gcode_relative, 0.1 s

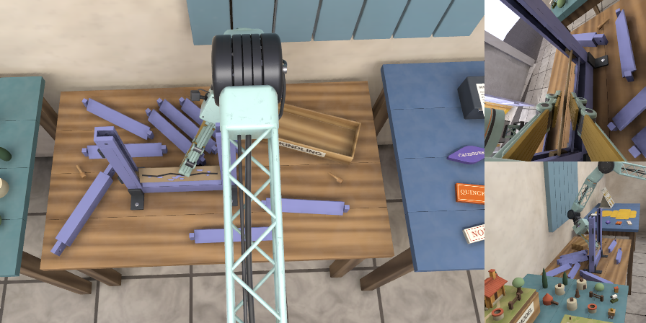R 740 36 136, -51 60 -61, 70 -13 -71, 20. Camera 215 -14 1428, 36 -8 -93, -22 -98 0

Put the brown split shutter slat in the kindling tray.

G91 G1 X0.0 Y0.2 Z0.0 A0.0 B0.0 C0.0 S0.1
